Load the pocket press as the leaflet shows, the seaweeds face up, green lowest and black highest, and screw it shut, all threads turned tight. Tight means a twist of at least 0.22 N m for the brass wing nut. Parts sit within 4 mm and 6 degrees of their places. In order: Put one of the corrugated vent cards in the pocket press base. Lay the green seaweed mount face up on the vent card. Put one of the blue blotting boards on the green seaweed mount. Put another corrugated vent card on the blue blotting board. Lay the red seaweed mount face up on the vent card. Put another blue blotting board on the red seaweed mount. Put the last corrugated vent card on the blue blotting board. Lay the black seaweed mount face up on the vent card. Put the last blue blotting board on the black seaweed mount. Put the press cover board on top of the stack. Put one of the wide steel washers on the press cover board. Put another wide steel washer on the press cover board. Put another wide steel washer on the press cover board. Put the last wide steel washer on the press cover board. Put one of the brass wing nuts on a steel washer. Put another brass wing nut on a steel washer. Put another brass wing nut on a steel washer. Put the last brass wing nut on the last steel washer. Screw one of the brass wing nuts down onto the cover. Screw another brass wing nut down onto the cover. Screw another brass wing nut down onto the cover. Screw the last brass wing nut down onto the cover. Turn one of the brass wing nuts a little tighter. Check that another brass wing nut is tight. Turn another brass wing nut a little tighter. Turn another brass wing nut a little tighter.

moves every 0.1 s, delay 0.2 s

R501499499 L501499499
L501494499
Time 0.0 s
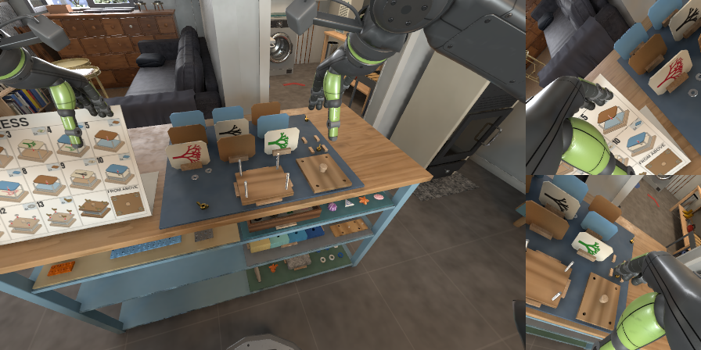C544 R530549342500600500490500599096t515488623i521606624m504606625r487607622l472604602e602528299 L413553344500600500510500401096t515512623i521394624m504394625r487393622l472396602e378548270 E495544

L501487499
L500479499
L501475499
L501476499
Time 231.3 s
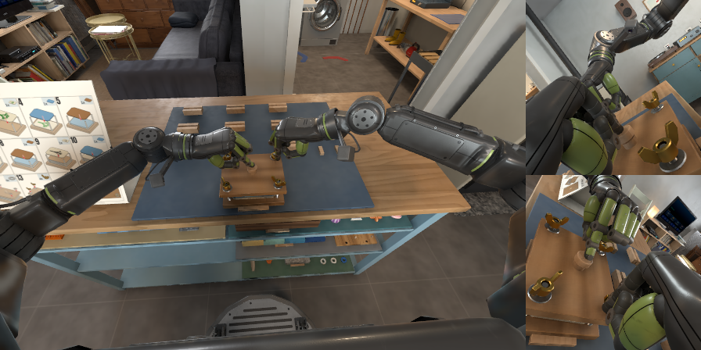C551 R510597345468594509409467527000t521544580i517546624m506544575r490540566l478539560e611563296 L491594338571570505430571495000t521456580i517450625m506456574r490460566l478461559e391583281 E496551

R494499500
R494500502
R494500504i499507502
R495500504i499506502 Li500501499
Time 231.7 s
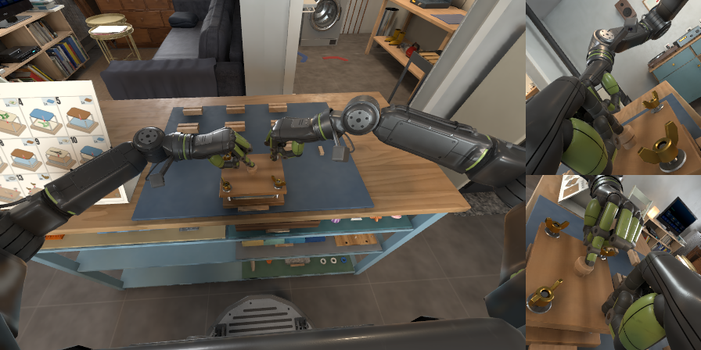C551 R508596345468594509409467527000t521544580i518545623m506544575r490540566l478539560e610563297 L491594338571570505430571495000t521456580i517450625m506456574r490460566l478461559e391583281 E496551

R497500503
Ri499506502
hold
Li500502499
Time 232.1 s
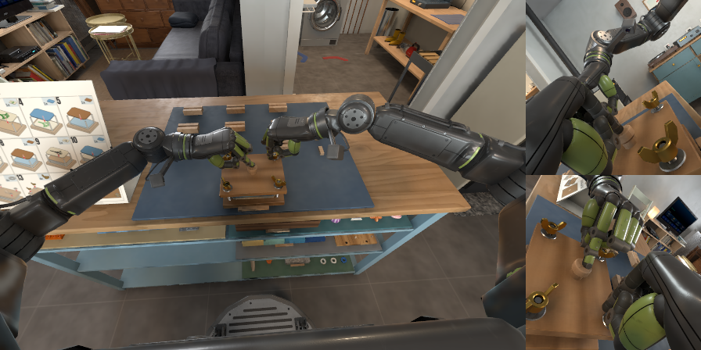C551 R506597346468594509409467526000t521544580i517547624m506544575r490540566l478539560e608563299 L491594338571570505430571495000t521456580i517449625m506456574r490460566l478461559e391583281 E496551

Ri499505502
hold
Ri499504501
R501499499
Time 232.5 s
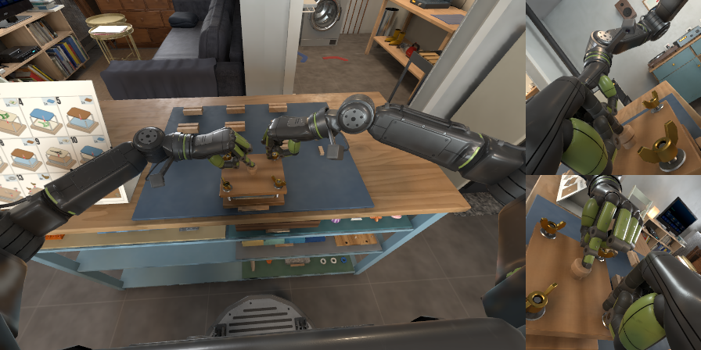C551 R506597346468594509409467526000t521544580i517550625m506544575r490540566l478539560e608563299 L491594338571570505430571495000t521456580i517449625m506456574r490460566l478461559e391583281 E496551

R502496498 Li500502499
R504492497i499502500 Li500502499
R504487495i500499500 Li500502499
R504483492i500499500 Li500502499
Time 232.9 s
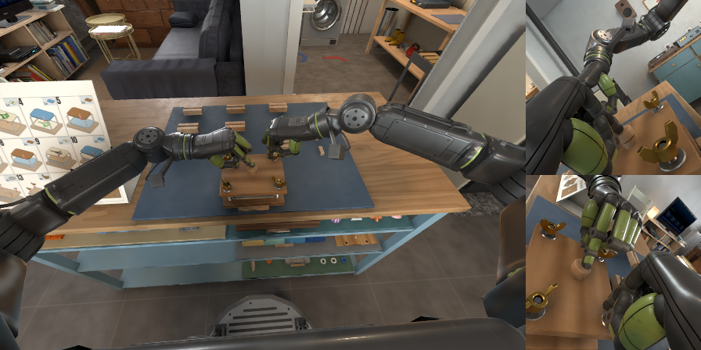C551 R507596345468594509409467527000t521544580i517550625m506544575r490540566l478539560e609563299 L491594338571570505430572495000t521456580i517449625m506456574r490460566l478461559e391583281 E496551

R505484485 Li500502499
R509490473 Li500502499
R511496467 Li500502499
R509499472500499500500 Li500502499
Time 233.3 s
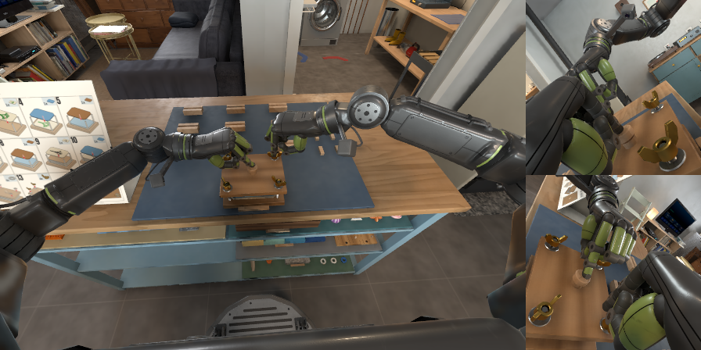C551 R510589338468594510409467527000t521544580i517548624m506544575r490540566l478539560e613560295 L492594338571570505430572495000t521456580i517449625m506456574r490460566l478461559e392583281 E496551

R506500481 Li500502499
R503500491 Li500502499
Li500502499
Li500502499
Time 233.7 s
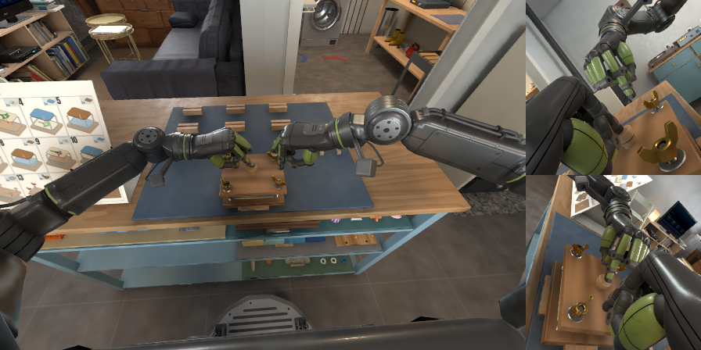C551 R512589330468594510409467526000t521544580i517548624m506544575r490540566l478539560e617560290 L491594338571570505430571495000t521456580i517449625m506456574r490460566l478461559e391583282 E496551

Li500502499
Li500502499
Li500502499
Re499496501 Li500502499
R501500501 Li500502499
R501500501 Li500502499
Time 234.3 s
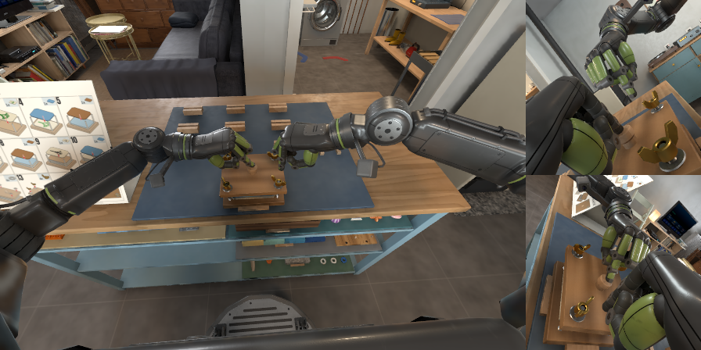C551 R512589330468594509409467526000t521544580i517548624m506544575r490540566l478539560e618559290 L491594338571570505430571495000t521456580i517449625m506456574r490460566l478461559e391583281 E496551

Li500502499
Li500502499
Li500502499
R499505499 Li500502499
R499513499500501499500 Li500502499
R501516499 Li500502499
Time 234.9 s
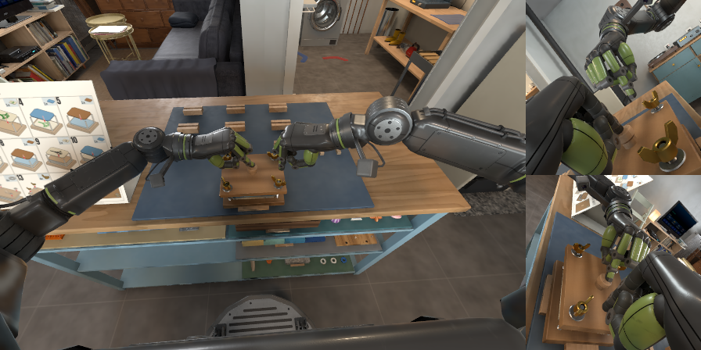C551 R512589330468594509409467526000t521544580i517548624m506544575r490540566l478539560e618559290 L491594338571570505430571495000t521456580i517449625m506456574r490460566l478461559e391583281 E496551

R504513498 Li500502499
R506508495
R506503492
R506500490 Li500502499
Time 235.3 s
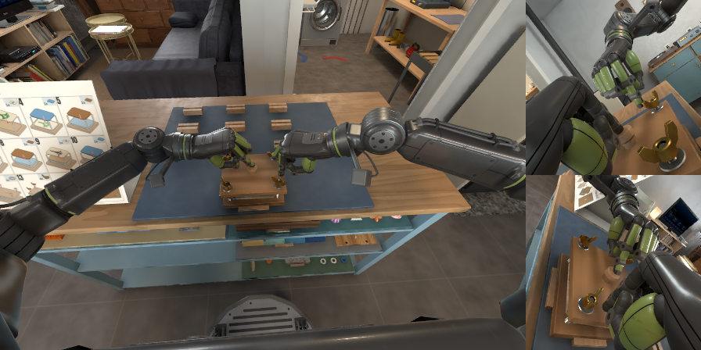C551 R513595330469595509409468527000t521544580i517548624m506544575r490540566l478539560e618561289 L491594338571570505430571495000t521456580i517449625m506456574r490460566l478461559e391583281 E496551

R504499488
R500499487
R497499487
R492500488
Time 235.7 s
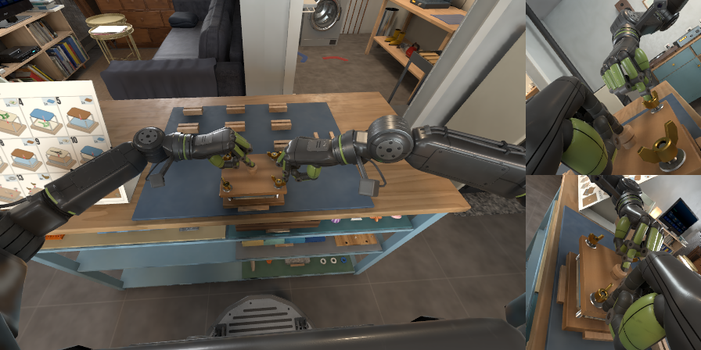C551 R515596326469595510409468527000t521544580i517548624m506544575r490540566l478539560e621561285 L491594338571570505430571495000t521456580i517449625m506456574r490460566l478461559e391583281 E496551

R488500490
R485500495 Li500502499
R485499501 Li500502499
R487499506
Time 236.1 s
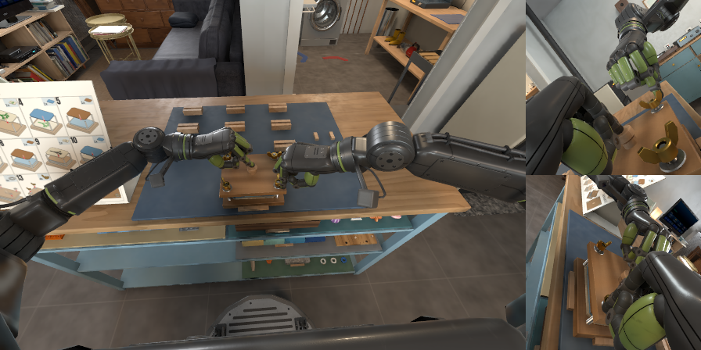C551 R511596321469595510409468527000t521544580i518546624m506544575r490540566l478539560e619561287 L491594338571570505430571495000t521456580i517449625m506456574r490460566l478461559e391583281 E496551

R490499511
R495499514 Li500502499
R500499515i499505502
R504499514i499505502e500497501
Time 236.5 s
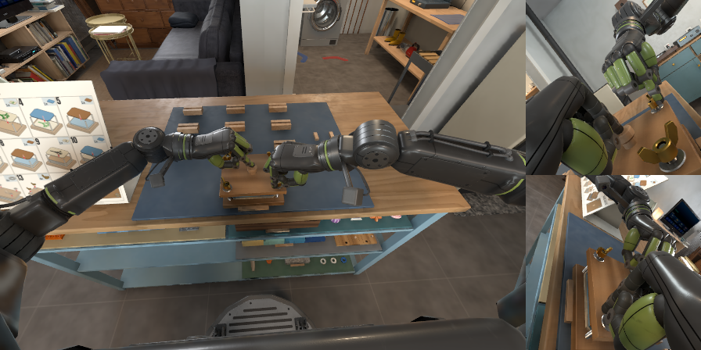C551 R507596323469595509409468526000t521544580i518545623m506544575r490540566l478539560e616562291 L491594338571570505430571495000t521456580i517449625m506456574r490460566l478461559e391583282 E496551

R507499514i499505502e502496499
R511500511
R514500507
R515500501i500501500
